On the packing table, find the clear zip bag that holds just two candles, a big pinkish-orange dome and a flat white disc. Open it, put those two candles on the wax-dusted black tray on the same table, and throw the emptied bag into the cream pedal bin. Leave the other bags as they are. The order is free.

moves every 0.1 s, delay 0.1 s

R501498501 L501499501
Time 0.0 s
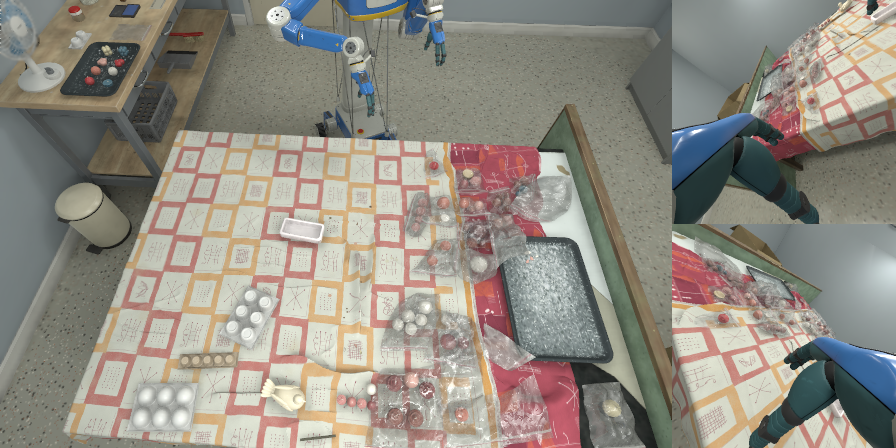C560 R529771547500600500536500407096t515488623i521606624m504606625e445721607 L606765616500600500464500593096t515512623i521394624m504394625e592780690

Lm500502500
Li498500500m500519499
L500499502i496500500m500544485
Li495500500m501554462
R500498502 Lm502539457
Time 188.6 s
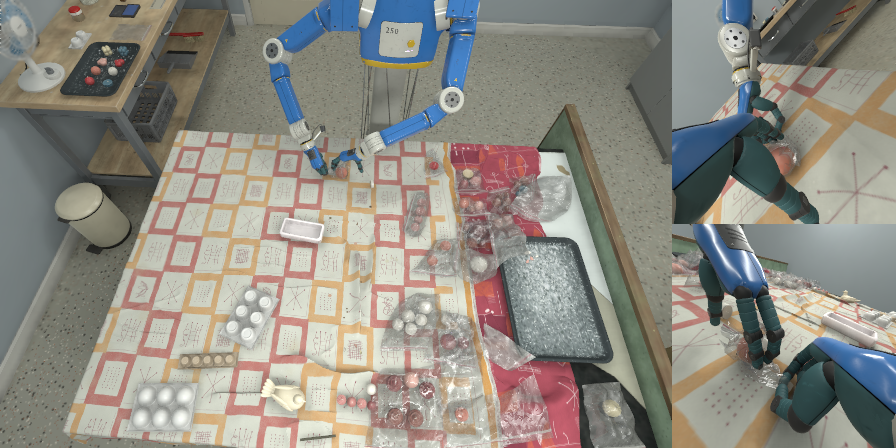C560 R487834510543590504510500400000t518538606i519551608m507545563e440745596 L511825507500600500598500479096t515512623i521395624m504392625e606753529

R494497503 L503500499500500499500
R494497504 L503500499m499509502
R494498504 L503501498
R493498504 Lm499512502
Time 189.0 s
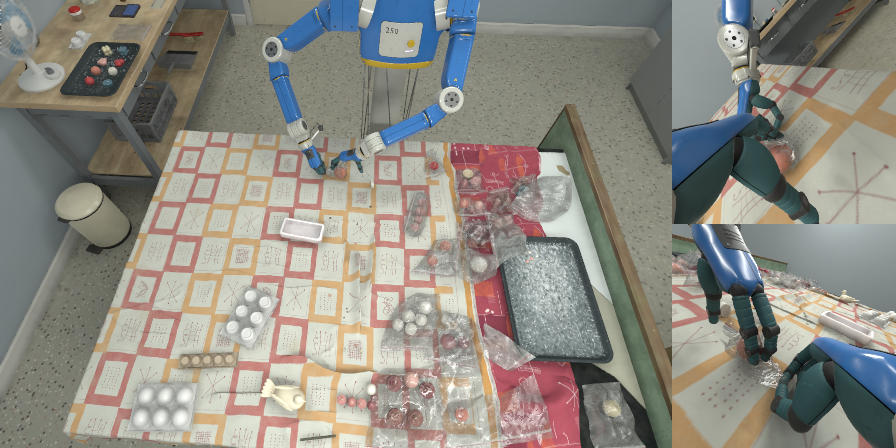C560 R485834511543590504510500401000t518538606i519551608m507545563e439744597 L510825507500600500598500478096t515512623i521394624m504389624e606753529

R493498504 L504501498m499513502
R492498504 L505501498499499498500m499515502
R492498504 L505502497m499517503
R491498504 Lm499519503
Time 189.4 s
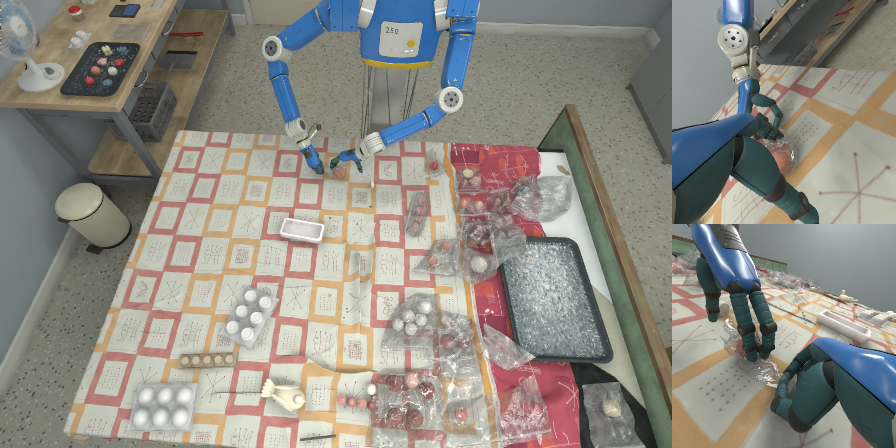C560 R482833511544590504510499400000t518538606i519551608m507545563e439744599 L510825507500600500597500478096t515512623i521394624m505386623e605752529

R490498504 L506502496m498521503
R490498504 L507503496500499498500m498522503
R491499504i504481485 Lm498524503
Li500502500m498526503
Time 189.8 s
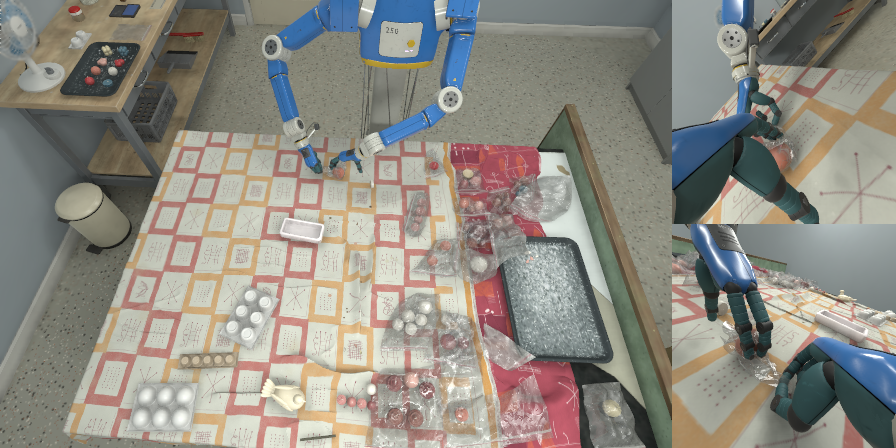C560 R481833512544590504510500401000t518539606i519551609m507545563e439744599 L510825507500600500597500477096t515512623i521393624m505385623e605752529

L507502496m497527503
Lm497524502
Li500499500m499511500
Lm499505500
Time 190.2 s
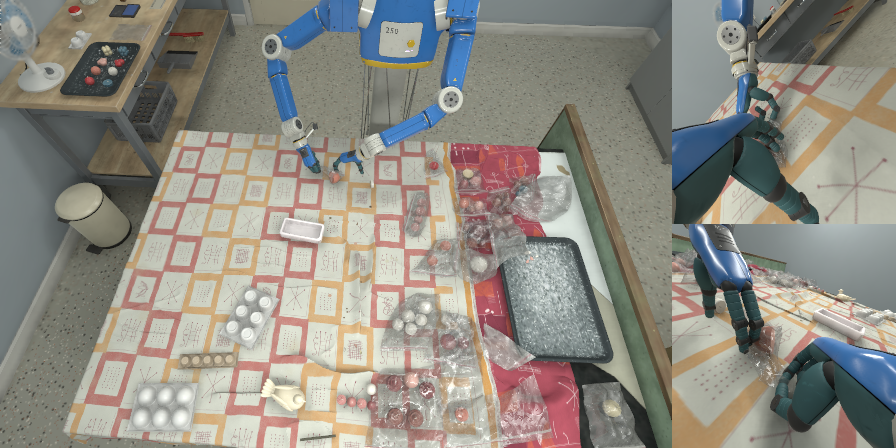C560 R479833512543590504510500400000t518539606i519551608m507545563e439744600 L511826505501600500598499478094t515512623i521395624m503410626e605752529

Lm500498500
Lm500494500
Lm500491500
Lm501490500
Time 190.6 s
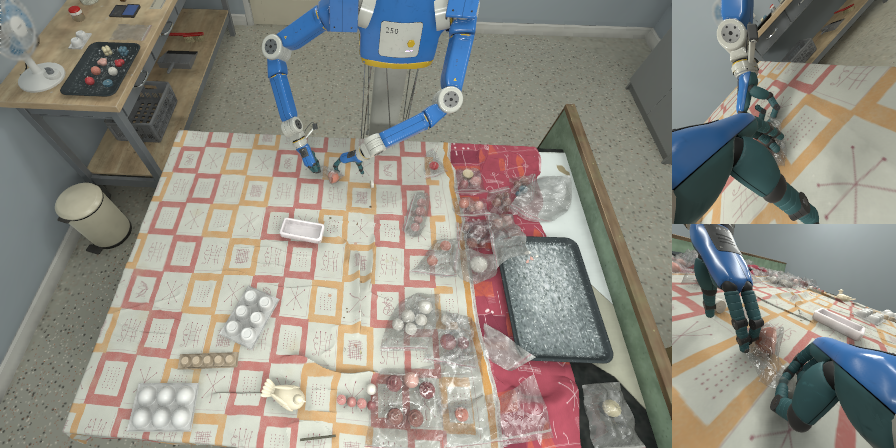C560 R479833513543590504510500400000t518538606i519551608m507545563e439744601 L511826505502600500598498478096t515512623i521394624m503407626e605752528

Lm501490499
Lm501492499
hold
hold
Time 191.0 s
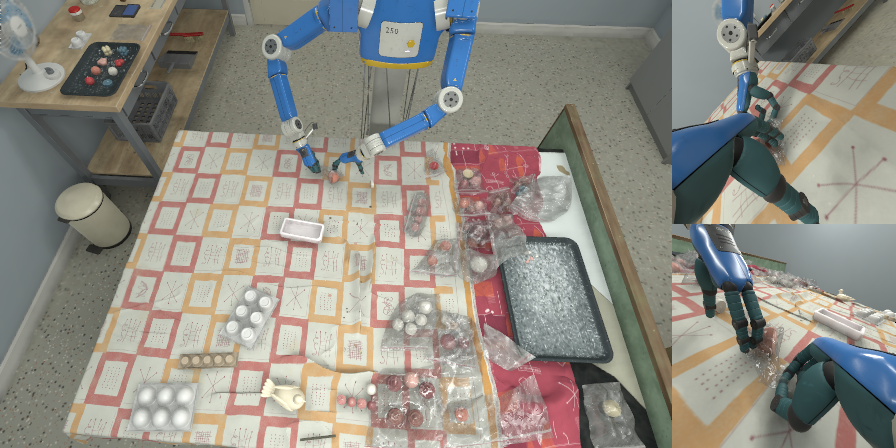C560 R479833513544590504510500400000t518538606i519551608m507545563e439744601 L511826505502600500598498478096t515512623i521394624m504394626e605752528

hold
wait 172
L501489501
L501480501
L500475500499499501500
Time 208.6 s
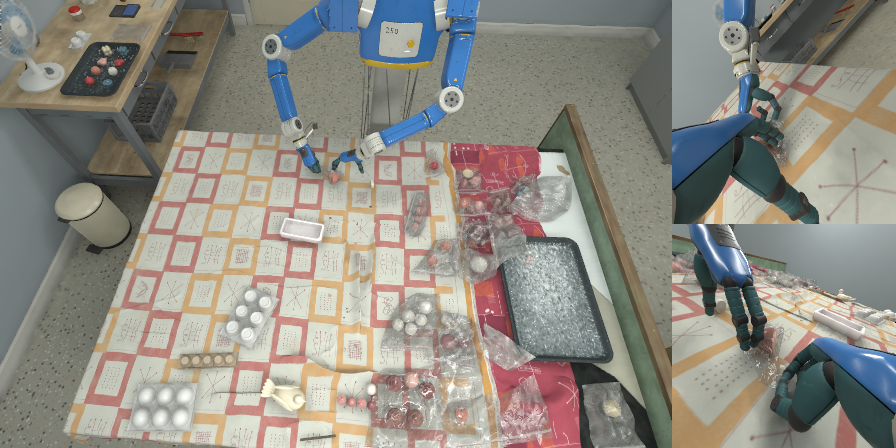C560 R479833513544590504510500400000t518538606i519551608m507545563e439744601 L511822505502600500598498478096t515512623i521394624m504394626e607751527

L498476500500498501500
L495478498500496501500
R501498501 L492480495500494500500
L488481493500492500500
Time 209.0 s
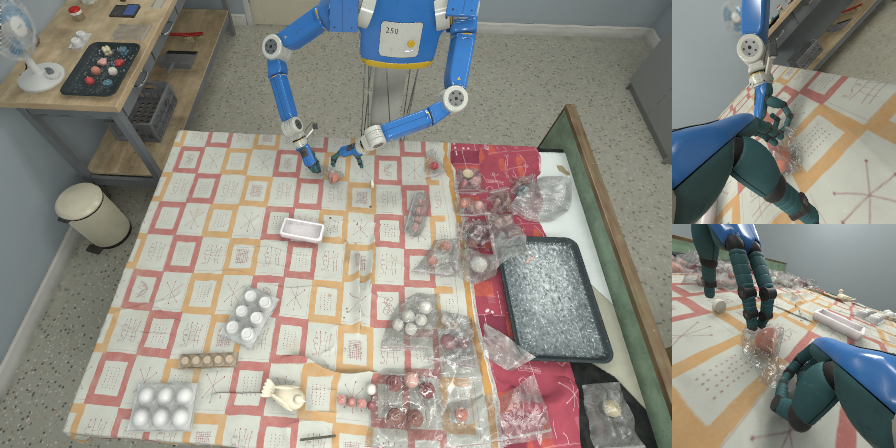C560 R479833513544590504510500400000t518538606i519551608m507545563e439744601 L509815504500600500598499483096t515512623i521394624m504394626e608749525

L485482492500491500500
L490488494499493500500
hold
hold
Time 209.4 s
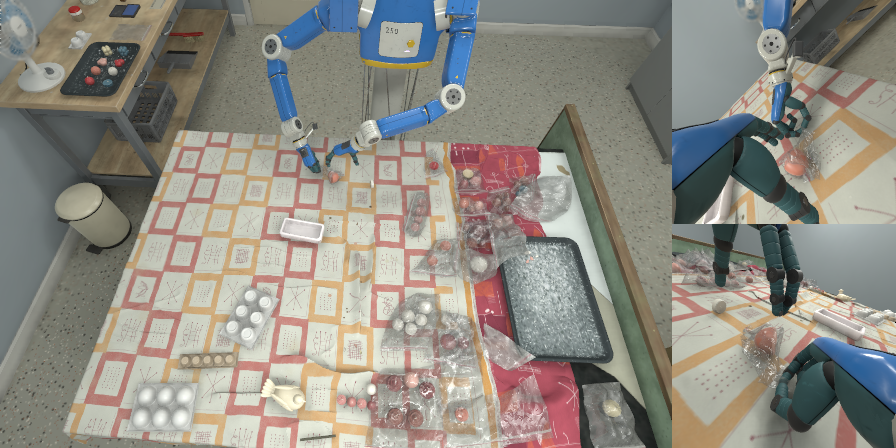C560 R479833513544590504510500400000t518538606i519551608m507545563e439744601 L504809502501600499600499493096t515512623i521394624m504394626e605746524

hold
hold
hold
hold
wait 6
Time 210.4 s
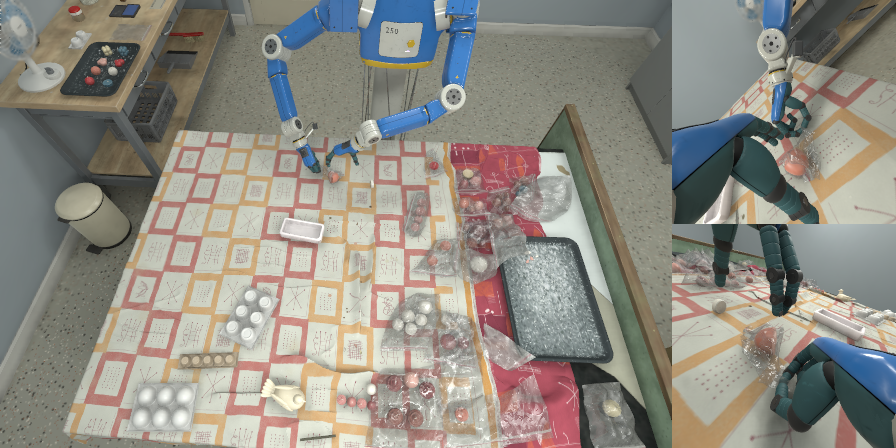C560 R479833513544590504510500400000t518539606i519551609m507545563e439744601 L505809502501600499600499493096t515512623i521394624m504394626e605746524

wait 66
R501498501500501498500 L497500503500493500500t500492502i500506502m500504500e498499500
R501498500500503496500 L492502505500485500500t500484502i500517502m500512500
R501499501500504496500 L490503506500482501500t500486501
R501498500500504496500 L490503506500482501500t500490500i500511500m500511500
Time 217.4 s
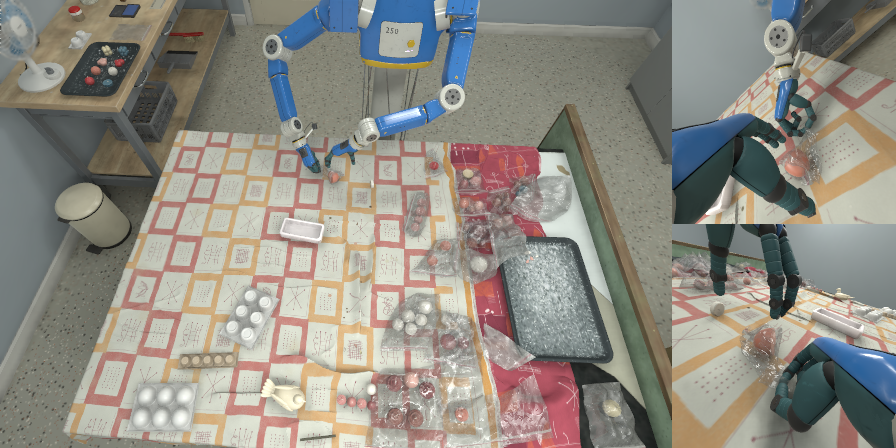C560 R479833512547588503507499400000t518539606i519551609m507545563e439745602 L502810503501600500600499507081t515500625i521407626m504402626e605747524

R500499501500504496500 L491503505500482501500t500492499i500509499m500511499
R500499500500504496500 L490502506500481501500t500497500i500503500m500511500
R501499500500503496500 L490503506500481500500t500497500i500504500m500505500
R501498500500503495500 L490503506499482500500t500498500m500500501
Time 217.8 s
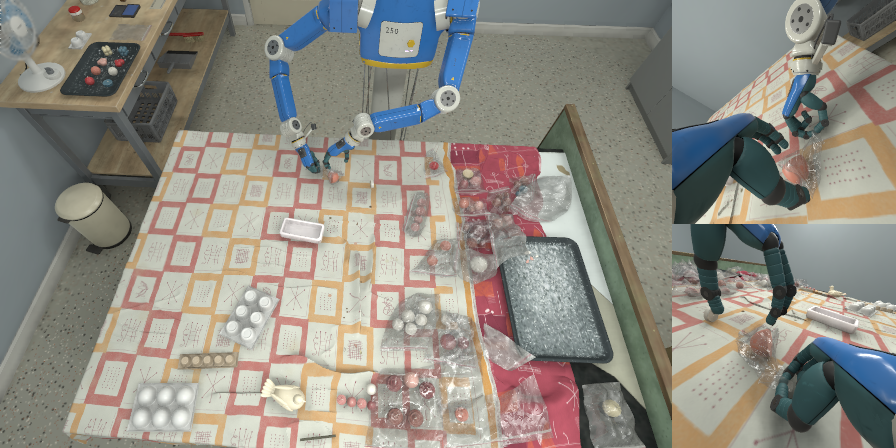C560 R479833512552585500502499400000t518539606i519551609m507545563e441747604 L498812505500600500594500533062t515492625i521415625m504416625e602751528

R501499501501504495500 L491503506499482500500t500487499i500509499m500502499
R501499501500504496500 L491502506500482501500t500498500i500502500m500502500e485503508
R501498500500504496500 L491503505500482501500t500488499i500508499m500507499e484497503
R501498500500503496500 L492504504499484500500t500504500i500496500m500501500e484495502
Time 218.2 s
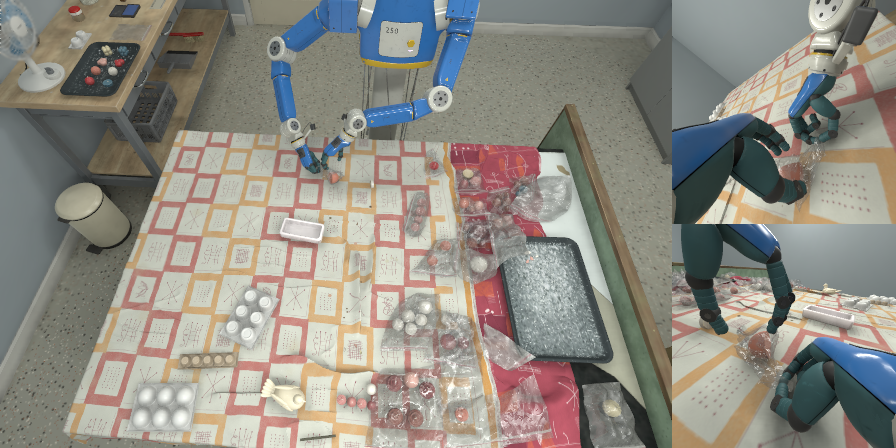C560 R479833512558581497496500400000t518539606i519551609m507545563e443750606 L493814507500600500581500559049t515484624i521422625m504419625e595754533

R501499500500503497500 L493506504500487500500m500499500e485498504
R501499501500502498500 L495507503500490500500e487498504
L498510503500494500500e490498503
L500512502499497500500e493497501
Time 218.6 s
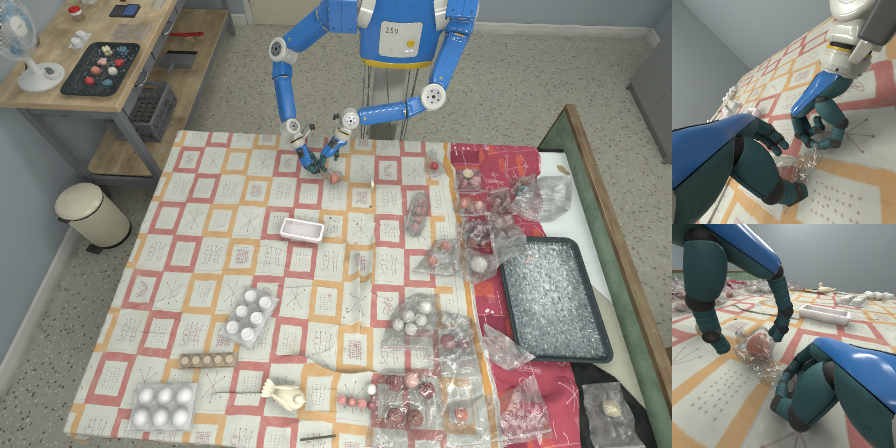C560 R479833512561579496493500400000t518539606i519551609m507545563e444752607 L490818508500600500571500571055t515488624i521418625m504418625e590753535

L501513501e494496499
L501514500e493494497
L501514501e492493497
L501514501e492493498
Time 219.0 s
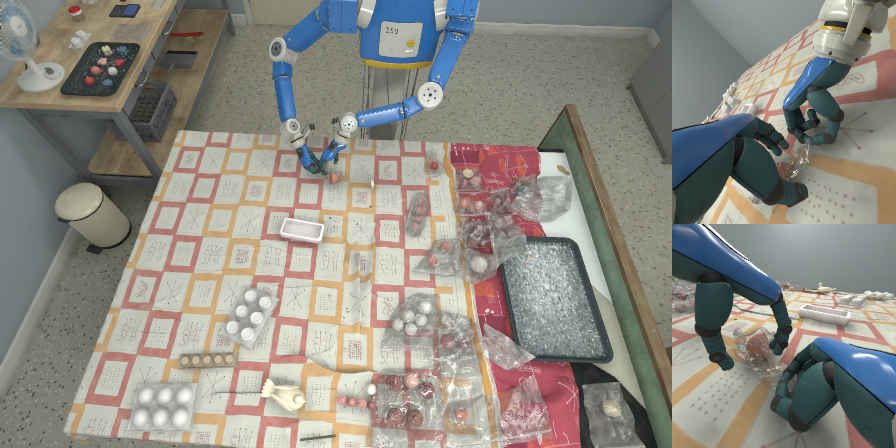C560 R479833512561579496493500400000t518539606i519551609m507545563e444752607 L490824508500600500570500571056t515488624i521418625m504418625e589752534

L501514501e491494500
L501512501e492497502
L501507501
hold
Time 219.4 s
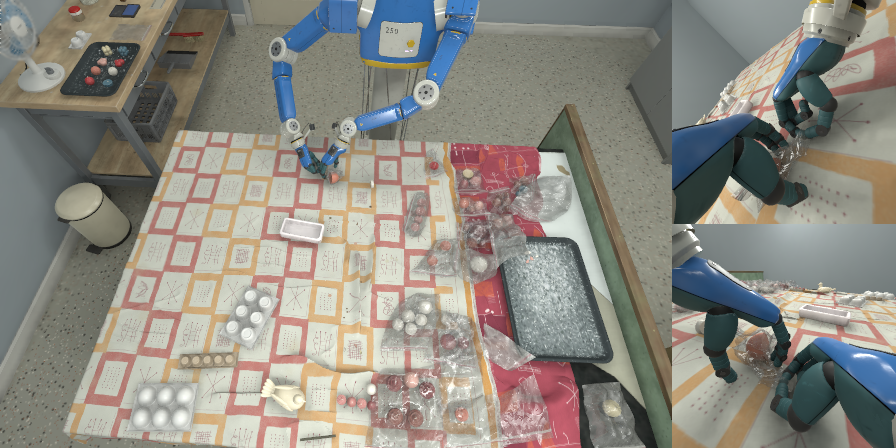C560 R479833512561579496493500400000t518539606i519551609m507545563e444751607 L490830508500600500570500571056t515488624i521418625m504418625e586750534

hold
hold
L501498500t500487500i500512500m500512500
R500498501500501500500
L501498500t500488500i500512500m500512500
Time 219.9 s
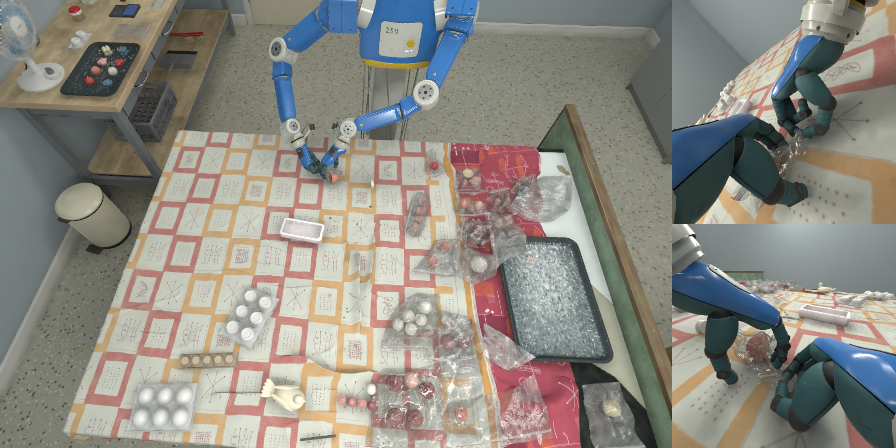C560 R479833512561579496493500400000t518539606i519551609m507545563e444751607 L490830508500600500570500571043t515482625i521424625m504424625e586750534

Lt500496499i500503500m500501500
R500498501 L501498500t501485496i500510498m500505498
Lt502473491i499518495m500510497
R500498502 L501497500t503471489i499520493m500511496
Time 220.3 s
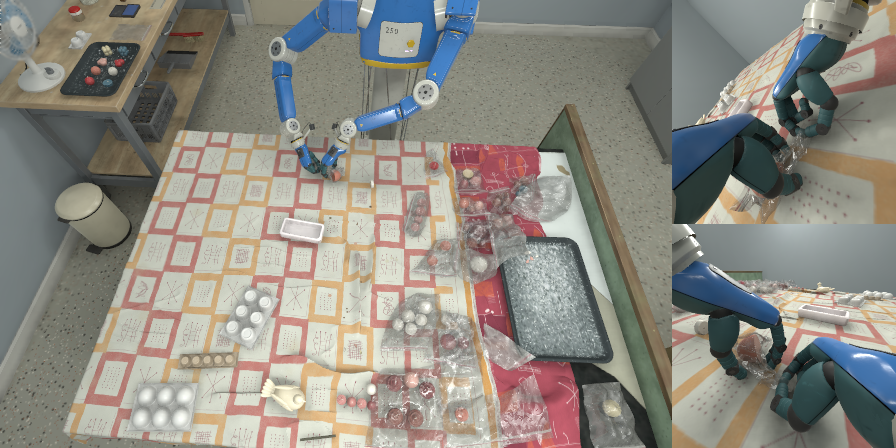C560 R479833512561579495492500400000t518539606i519551609m507545563e444751607 L490830508500600500570500571027t516472623i521431625m504430625e585750534

R500498502 L501497501501500500500t502483493i499514495m500508498
R499498502500500499500 Lt501496499i500507498m500503500
R498498503 L501498500t500502502i500503500m500501501
R497499504 Lt500505503i500502501m500499501
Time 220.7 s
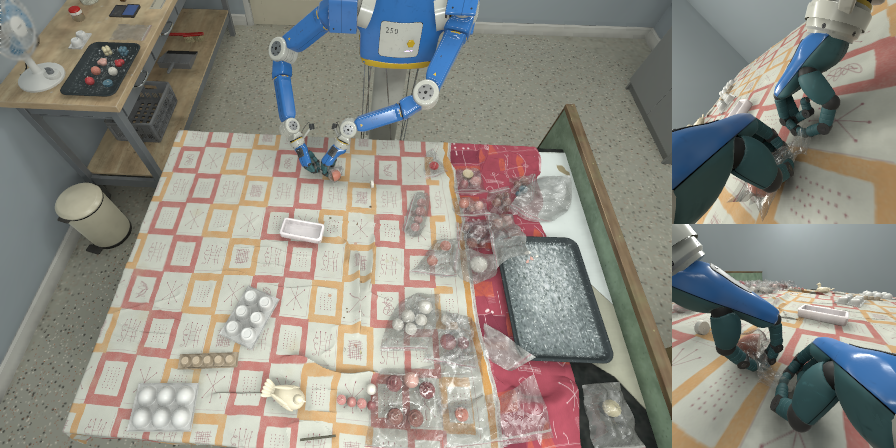C560 R478833512562578495492500400000t518539606i519551609m507545563e444752608 L490830508500600501570499571000t517455619i521441623m504440623e585750534

R496498505 Lt499506503i500501501m500500501
R496498505 Lt499505502i500499501m500500501
R495498506 Lt499504502
R495498506 Lt499503502i500499501m500500501
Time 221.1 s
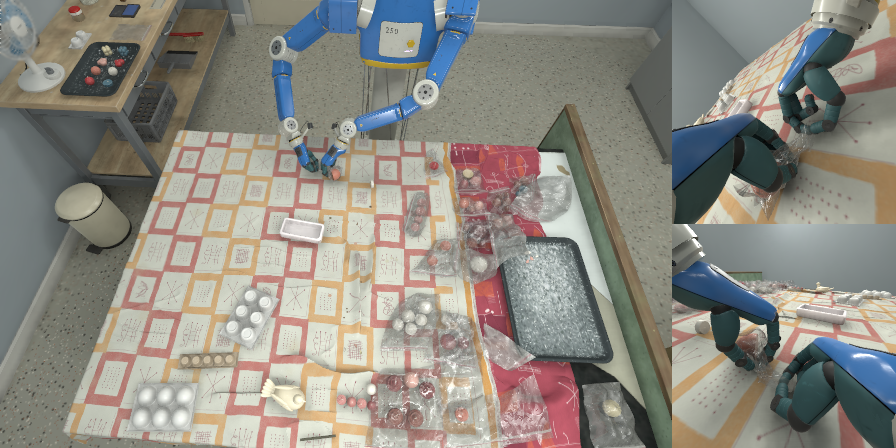C560 R477833514562578495492500400000t518539606i519551609m507545563e444751609 L490829508500600501570499571006t516462622i521441624m504439624e585750534

R495498506e498497502 L502498500t499503501
R495498505e498496502 Lm500501500
R495498505e499498503 Lm500502500
R495498506e500500505
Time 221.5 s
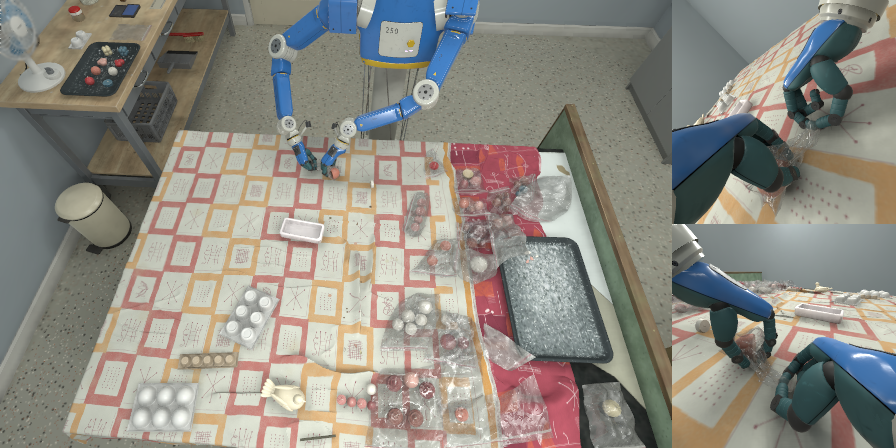C560 R475833516562578495492500400000t518539606i519551609m507545563e444750611 L490829508500600501570500571012t517466624i521440625m504438625e585749534

R494497506e501500505 L503499499
R494497506
R494498506
Lt497500500
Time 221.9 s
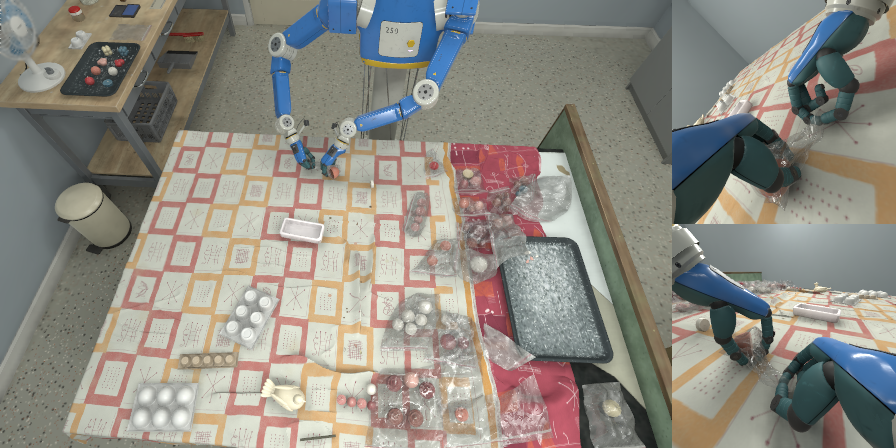C560 R473832518562578495492500400000t518539606i519551609m507545563e444750613 L490829508500600501570500571012t518467624i521440625m504438626e585749534

hold
hold
hold
hold
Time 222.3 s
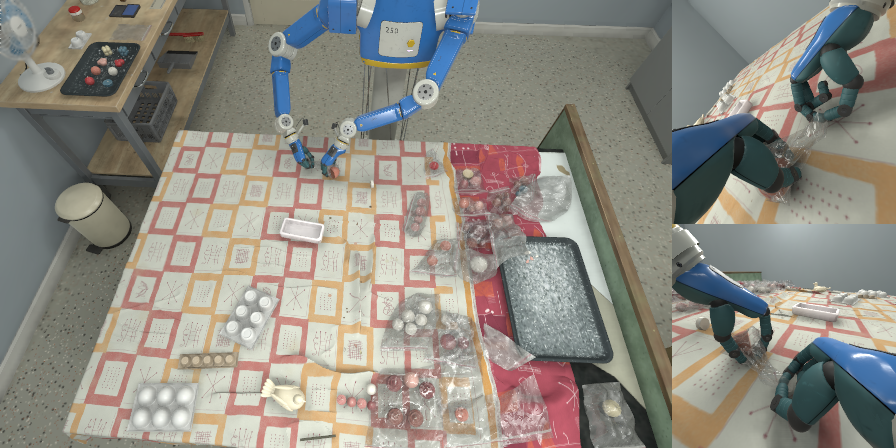C560 R472832518562578495492500400000t518539606i519551609m507545563e444750613 L490829508500600501570499571013t518467624i521440625m504439626e585749534

hold
hold
hold
R497498503
